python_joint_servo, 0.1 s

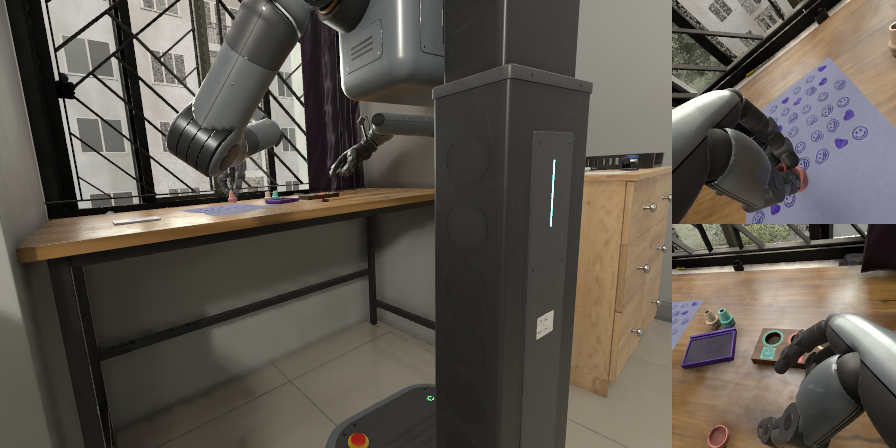R joints 19 50 -25 109 67 -53 49, 579 -146 847, -16 68 -72, 98 4 -18, 28, tips 16 15 124, 26 77 125, 6 44 75, -13 40 66. L joints 16 34 -30 109 2 -80 55, 589 222 817, 7 6 -100, -96 -27 -9, 5, tips 17 -37 123, 24 -56 124, 6 -62 124, -14 -43 56. Torso joints 603. Base. Camera -379 471 854, 84 -52 -16, -53 -84 -5
right.servo_j([0.324, 0.875, -0.444, 1.901, 1.167, -0.929, 0.857])
right.gripper.move(0.028)
right.move_thumb(0.016, 0.015, 0.124)
right.move_index(0.026, 0.077, 0.125)
right.move_middle(0.006, 0.044, 0.075)
right.move_ring(-0.013, 0.040, 0.066)
left.servo_j([0.276, 0.585, -0.529, 1.909, 0.036, -1.402, 0.968])
left.gripper.move(0.005)
left.move_thumb(0.017, -0.037, 0.123)
left.move_index(0.024, -0.056, 0.124)
left.move_middle(0.006, -0.062, 0.124)
left.move_ring(-0.014, -0.043, 0.056)
torso.move(0.603)
base.move(0.000, 0.000, 0.000)

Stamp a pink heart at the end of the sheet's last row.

right.servo_j([0.315, 0.890, -0.406, 1.880, 1.183, -0.925, 0.880])
right.move_thumb(0.017, 0.016, 0.124)
right.move_middle(0.006, 0.043, 0.075)
left.servo_j([0.270, 0.588, -0.528, 1.907, 0.034, -1.398, 0.969])
left.gripper.move(0.000)
left.move_thumb(0.018, -0.050, 0.119)
left.move_index(0.024, -0.052, 0.123)
left.move_middle(0.006, -0.052, 0.120)
left.move_ring(-0.013, -0.043, 0.056)
